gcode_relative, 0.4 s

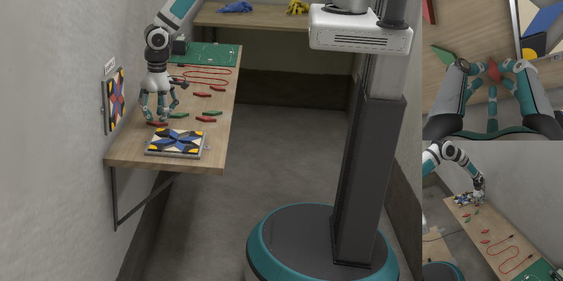R 617 248 36, 0 0 -100, 92 38 0, 43, tips 0 -29 147, 28 -9 147, 18 24 146, -17 24 146, -28 -9 147. Base. Camera 239 1623 645, 13 -89 -44, -99 -16 4

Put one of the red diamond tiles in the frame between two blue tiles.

G91 G1 X-0.1 Y-0.6 Z-6.0 A0.0 B0.0 C0.0 S42.3
